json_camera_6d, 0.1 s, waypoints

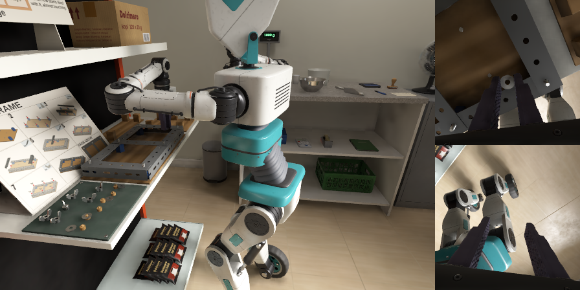R 129 -226 1323, 16 97 15, 86 -22 45, 56. L -228 -83 1111, 1 92 39, 48 -35 80, 21. Base. Camera 435, -1 -92 -40
{"right": {"position": [0.129, -0.226, 1.323], "rotation": [-0.475, -0.059, 0.878, 0.864, -0.218, 0.453], "gripper": 0.056}, "left": {"position": [-0.228, -0.083, 1.111], "rotation": [-0.878, -0.178, 0.444, 0.478, -0.351, 0.805], "gripper": 0.021}, "base": [0.000, 0.000, 0.000]}

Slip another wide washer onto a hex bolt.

{"right": {"position": [0.129, -0.227, 1.323], "rotation": [-0.475, -0.058, 0.878, 0.865, -0.216, 0.454], "gripper": 0.056}, "left": {"position": [-0.202, -0.107, 1.155], "rotation": [-0.879, -0.182, 0.441, 0.477, -0.361, 0.802], "gripper": 0.000}, "base": [0.000, 0.000, 0.000]}
